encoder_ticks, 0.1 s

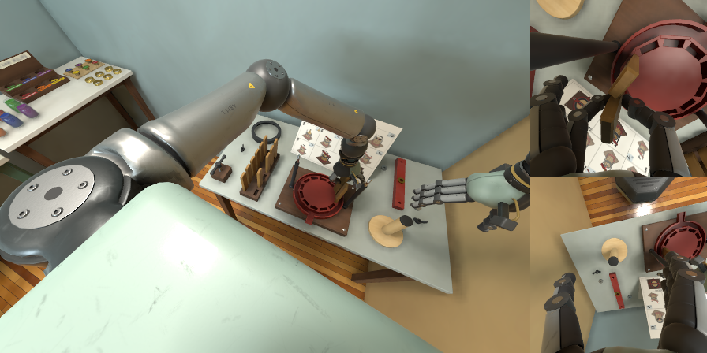R joints 131 44 -132 112 -69 23 61, 497 -275 370, -1 0 -100, 0 100 0, 126, tips 0 -75 145, 23 74 147, 0 74 147, -23 74 147. L joints 89 3 -118 69 -52 5 107, 606 -39 152, 12 -16 -98, -59 78 -20, 5, tips 0 11 143, 23 -78 144, 0 -11 147, -23 -89 140. Torso joints 841. Base. Camera 115 35 793, 45 28 -85, 52 -85 0
3544,2548,549,3325,1259,2307,2748,126,0,-75,145,23,74,147,0,74,147,-23,74,147,3063,2080,709,2837,1454,2106,3269,5,0,11,143,23,-78,144,0,-11,147,-23,-89,140,841,0,0,2048

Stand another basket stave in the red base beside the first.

3544,2548,549,3325,1259,2307,2748,126,0,-75,145,23,74,147,0,74,147,-23,74,147,3061,2078,708,2833,1456,2105,3268,0,0,-10,131,23,-78,145,0,26,123,-23,-89,140,841,0,0,2048
